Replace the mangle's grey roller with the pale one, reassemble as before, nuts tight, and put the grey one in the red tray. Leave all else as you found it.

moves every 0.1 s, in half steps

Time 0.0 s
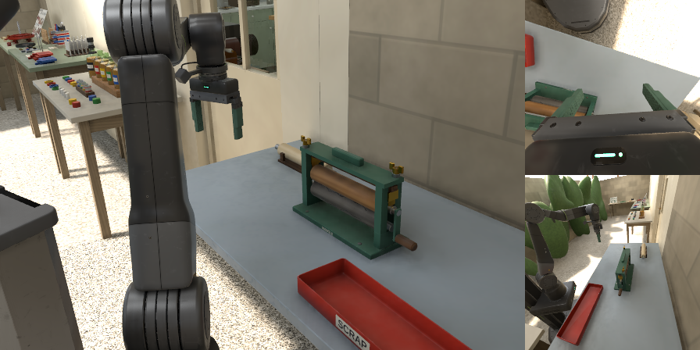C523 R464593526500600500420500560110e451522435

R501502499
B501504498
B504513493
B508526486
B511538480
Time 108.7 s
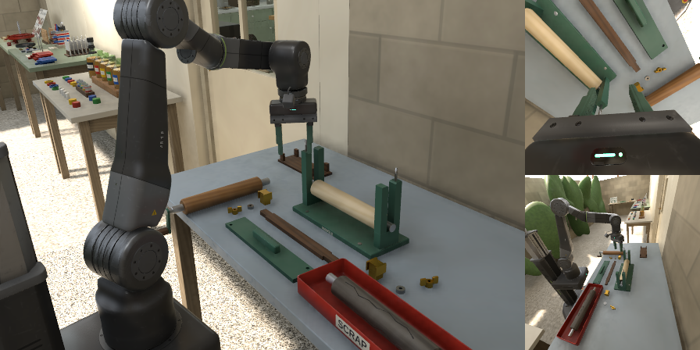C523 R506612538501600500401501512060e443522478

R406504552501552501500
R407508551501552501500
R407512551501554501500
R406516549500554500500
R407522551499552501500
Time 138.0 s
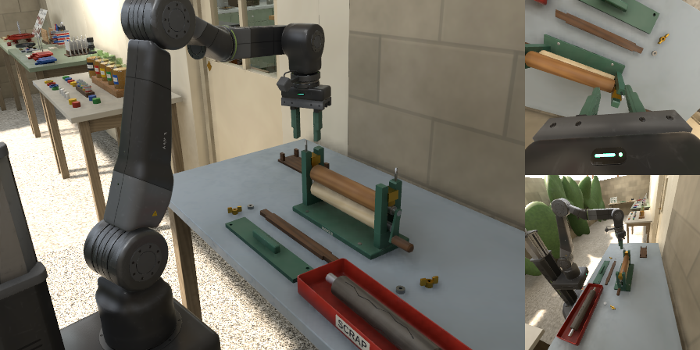C523 R516603535500600500413500548044e447523479

R477522436500438500500
R477528439499436501500
R478534440499436501500
R480538444500438500500
R480542447499438499500
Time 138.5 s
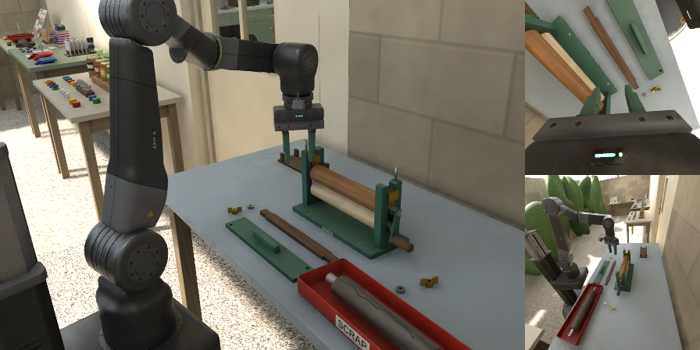C523 R510612519500600500400500491044e441519469

R482548450499438499500
R485554456500438500500
R488554467500448500500
R492550480500468500500
R496536490500484500500
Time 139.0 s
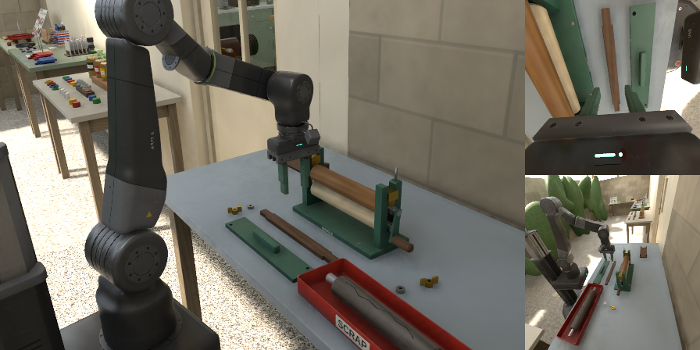C523 R507625510500600500414500449044e440519467

hold
R500504500
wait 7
R500502500
hold
hold
R500528500
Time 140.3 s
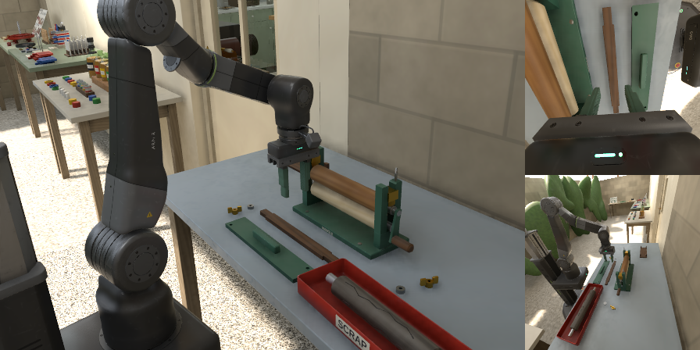C523 R507627510500600500415500448044e441519467

R499556501
R499578501
R500590500
R499590499
R499576499
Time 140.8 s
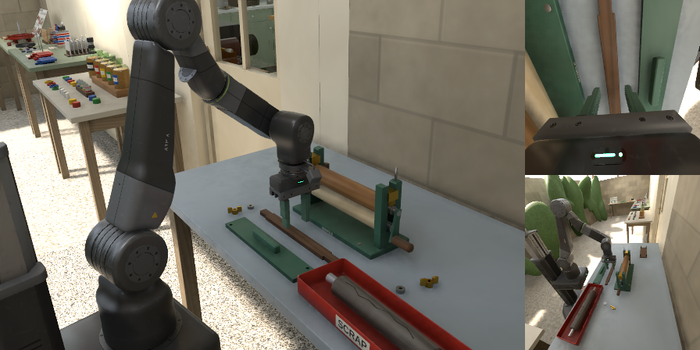C523 R507648510500600500415500448044e450523477

R500556500
R499538499
R499518499
hold
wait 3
R500502500500500500460
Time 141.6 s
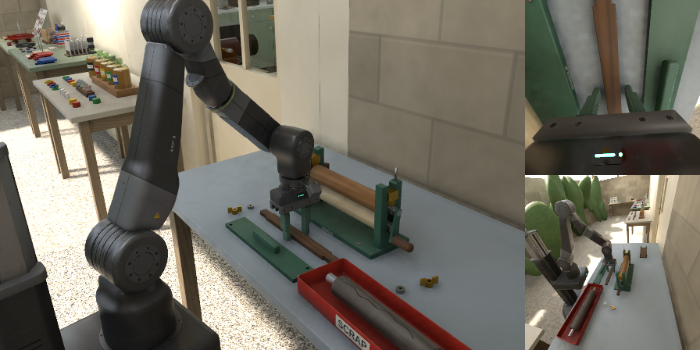C523 R507655510500600500415500448044e455526481

R500502500500500500460
R500502500500500500460
hold
hold
R499502499500500500472
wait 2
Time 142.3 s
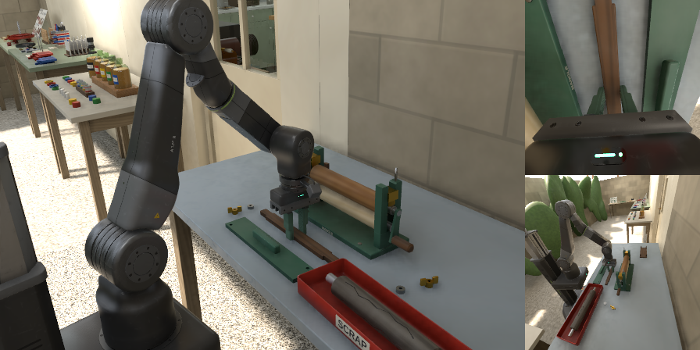C523 R507655510500600500415500448027e455526481

R500486500
R500460500
R501432501
R506410503
R513400504
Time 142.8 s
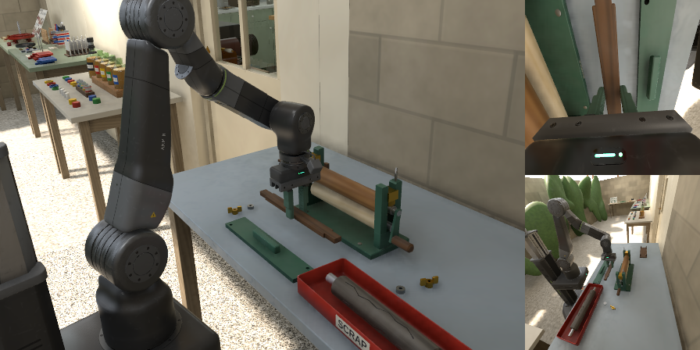C523 R508638510500600500415500448027e448522474

R521400505
R531402509
R541406513
R549412516
R556418518
